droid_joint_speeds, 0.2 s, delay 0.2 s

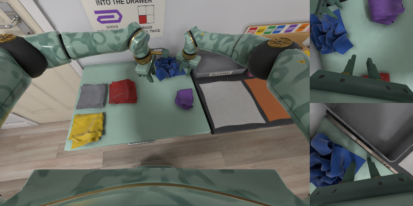R joints 93 12 -109 45 -110 80 -138, 657 -171 774, 8 -5 -100, -51 -86 1, 34. L joints 93 18 -95 83 -120 79 -63, 558 12 845, 12 -24 -96, -95 27 -18, 33. Torso joints 255. Base. Head 0 60. Camera 167 0 1272, 50 0 -87, 0 -100 0

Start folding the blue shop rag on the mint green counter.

[0.00, 0.03, 0.01, 0.03, 0.00, -0.02, 0.02, 0.72, 0.00, 0.00, 0.00, 0.00, 0.00, 0.00, 0.00, 0.70, 0.000, 0.000, 0.000, 0.00, 0.00, 0.00]
